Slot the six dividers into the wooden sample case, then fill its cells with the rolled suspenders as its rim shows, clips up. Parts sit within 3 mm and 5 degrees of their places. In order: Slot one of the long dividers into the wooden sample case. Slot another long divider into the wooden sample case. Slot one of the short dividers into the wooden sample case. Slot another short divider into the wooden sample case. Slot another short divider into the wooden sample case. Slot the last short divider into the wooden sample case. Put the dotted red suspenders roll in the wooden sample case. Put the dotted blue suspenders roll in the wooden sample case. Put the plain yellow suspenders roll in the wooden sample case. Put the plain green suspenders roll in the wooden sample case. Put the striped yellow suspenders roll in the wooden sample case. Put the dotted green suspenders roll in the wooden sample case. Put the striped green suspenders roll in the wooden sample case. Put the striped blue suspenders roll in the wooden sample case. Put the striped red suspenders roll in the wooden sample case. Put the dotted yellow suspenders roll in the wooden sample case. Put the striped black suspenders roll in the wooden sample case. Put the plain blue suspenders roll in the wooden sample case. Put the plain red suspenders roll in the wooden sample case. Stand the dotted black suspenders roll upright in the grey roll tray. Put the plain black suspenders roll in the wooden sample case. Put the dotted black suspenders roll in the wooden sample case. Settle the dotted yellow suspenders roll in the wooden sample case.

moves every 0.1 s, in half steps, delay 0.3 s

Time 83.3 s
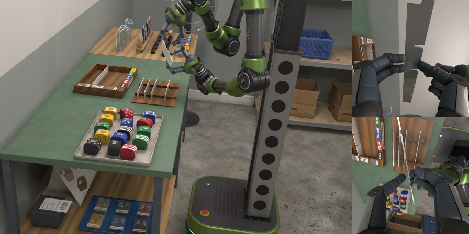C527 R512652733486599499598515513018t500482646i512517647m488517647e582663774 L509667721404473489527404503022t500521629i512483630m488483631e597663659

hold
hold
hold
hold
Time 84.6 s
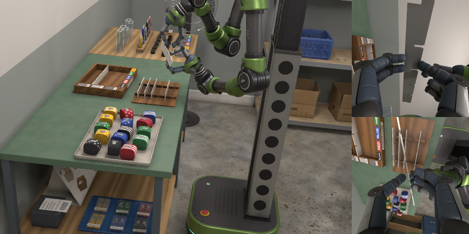C527 R511654733485599499598515513018t500482646i512517647m488517647e582663775 L509667721404473489527404503022t500521629i512483630m488483631e597663659

R493534498
R496530499
R498520501
R498512501
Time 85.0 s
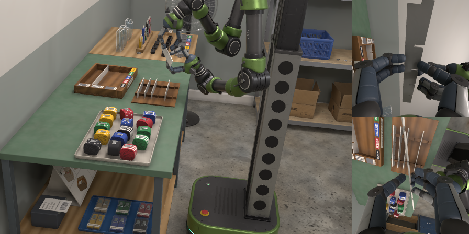C527 R509658733487599498597513518018t500482646i512517647m488517647e584664776 L509667721404473489527404503022t500521629i512483630m488483631e597663659

R500506500
hold
hold
hold
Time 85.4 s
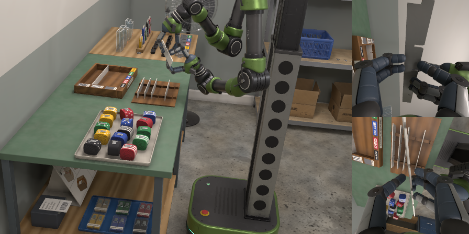C527 R508663733487599498597513519018t500482646i512517647m488517647e585664778 L509667721404473489527404503022t500521629i512483630m488483631e597663659

Rt500505500i500495500m500495500
Rt500506500i500494500
Rt500506500i500494500m500494500
Rt500506500i500494500m500494500
Rt500506500i500494500m500494500
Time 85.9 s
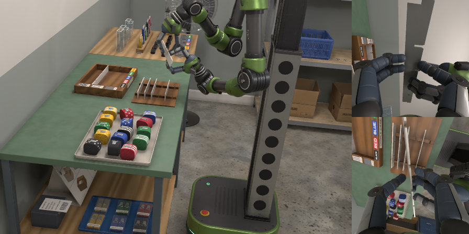C527 R508663733487599498597513519016t500483646i512516647m488516647e586664778 L509667721404473489527404503022t500521629i512483630m488483631e597663659

Rt500506500i500494500m500494500
Rt500504498i500497498m500497498
Rt500511494i500491495m500492496
Rt500518489i500486492m500486492
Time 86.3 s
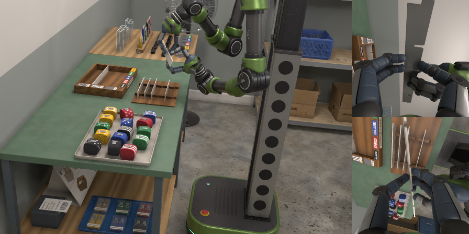C527 R508663733487599498597513519002t500490646i512509647m488509647e586664778 L509667721404473489527404503022t500521629i512483630m488483631e597663659

Rt500520488i500484492m500484492
R502498501t500519489i500484492
Rt500518490
hold
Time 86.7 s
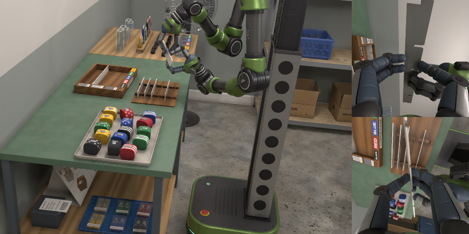C527 R508663733487599498597513519000t500493645i512508646m488507646e586664778 L509667721404473489527404502022t500522629i512483630m488483631e597663659

Lt500498499i500501500m500501499
Lt500499500i500501500m500501500
Lt500502500i500498500m500498500
Lt500503500i500497500m500497500
Lt500505500i500495500m500495500
Lt500508500i500490500m500489500
Lt500513508i500484505m500483505
Lt500510505m500486505
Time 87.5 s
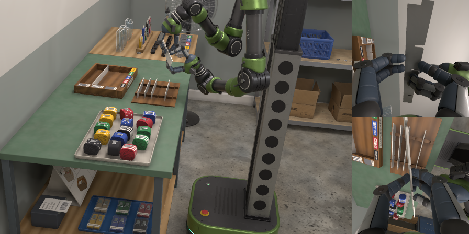C527 R508663733487599498597513518000t500493644i512507646m488507646e586664778 L509667721404473489527404502024t500523629i512482630m488482631e597663659

Lt500506504
hold
L509500502
L520504503
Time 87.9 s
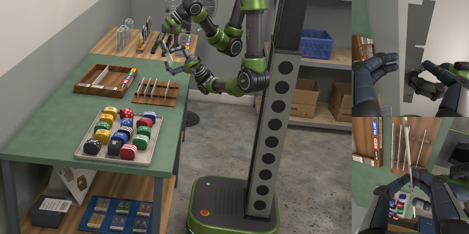C527 R508663733487599498597513519000t500493644i512507646m488507646e586664778 L509667721404473489527404503051t500535634i512467634m488467635e597663659

L537510506
L557514509
L558514506
L540510503
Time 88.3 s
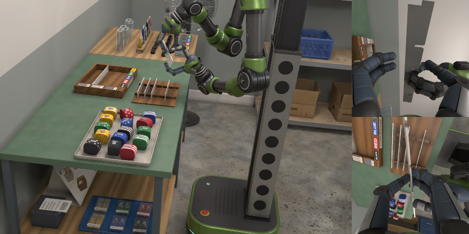C527 R508663733487599498597513519000t500493644i512507646m488507646e586664778 L510667721404473489527404503056t500537635i512465635m488464636e596663658

hold
hold
hold
hold
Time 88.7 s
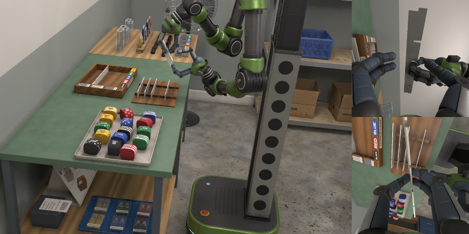C527 R508663733487599498597513519000t500493644i512507646m488507646e586664778 L518669722404473489527404502056t500537635i512465635m488464636e594663656

R485508500500502500500 L523496491
R464518498501504498500 L538492479502500499500
R434532496503506495500 L516492470510498491500
R412542496502508493500 L476494465521494479500
R399548502502510491500 L432498457540492464500
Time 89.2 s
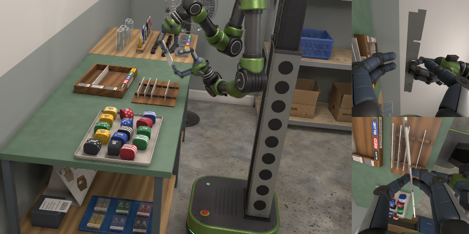C527 R507663733487599498597513518000t500493644i512507646m488507646e585664778 L520669722404473489527404502056t500537635i512465635m488464636e593663655

R395550509502512491500 L406504448556492455500
R397552517502512491500 L403508445569494451500
R396552523502512491500 L413512444576498453500
R398552529500512492500 L430514451580502460500
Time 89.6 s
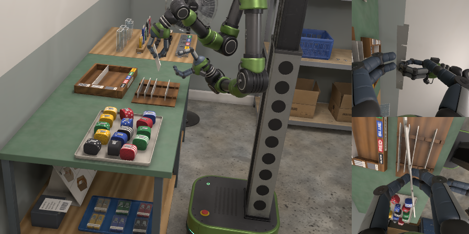C527 R494670732491600500599509514000t500493644i512507646m488507646e578662775 L518669716403484484517402493056t500537635i512465635m488464636e595661651

R398550536500514492500 L440514459582504466500
R402550543499514490500 L452512470583504472500
R404550550499514490500 L460510478587504475500
R409550559497514490500 L471506485588506481500
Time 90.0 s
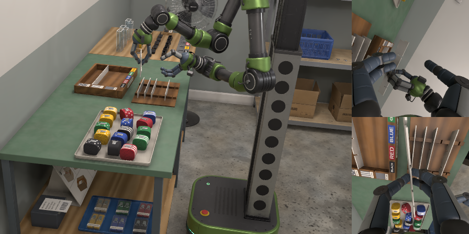C527 R476679736497600502600502507000t500493644i512507646m488507646e566658772 L502672706403519483491412453056t500537635i512465635m488464636e602660652

R412548565497516490500 L477500494588506487500
R419546573497518488500 L485492498587504492500
R426544575495516489500 L490486503588502494500
R442536567495514491500 L495482504588502496500
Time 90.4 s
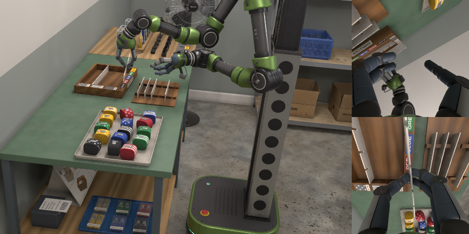C527 R460688743504600501600496499000t500493644i512507646m488507646e554652772 L494675702408538501478448418056t500537635i512465635m488464636e609659654

R461526553496510495500 L498476507589502497500
R478514533498508499500 L502472506589500499500
R489506520 L503468503590498501500
R496500509500502500500 L506466498588494502500
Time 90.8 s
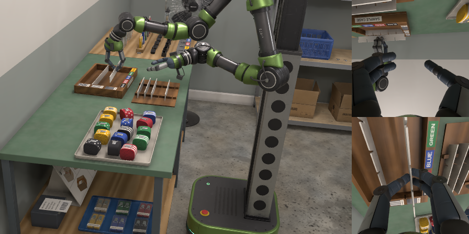C527 R447696755512599498599488490000t500493644i512507646m488507646e542645775 L491673703410536523474496403056t500537635i512465635m488464636e617658657

L507468496588492502500
L508468491588490502500
L510470485587488504500
L512472478587486504500
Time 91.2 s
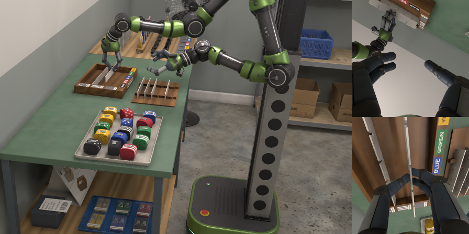C527 R443698760513599496598487487000t500493644i512507646m488507646e539642777 L491668704409520537475546414056t500537635i512465635m488464636e624656661

L514476469587484504500
Rt500517491i500483492m500484492 L520482455588480502500
L521490444582478502500
L518494453558484500500
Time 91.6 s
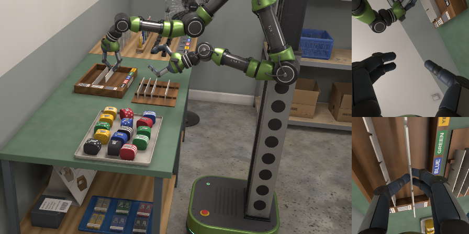C527 R443698760513599497598487487000t500493644i512507646m488507646e538642777 L492663701407499536479582446056t500537635i512465635m488464636e631653665

hold
L504498493511498501500
hold
hold
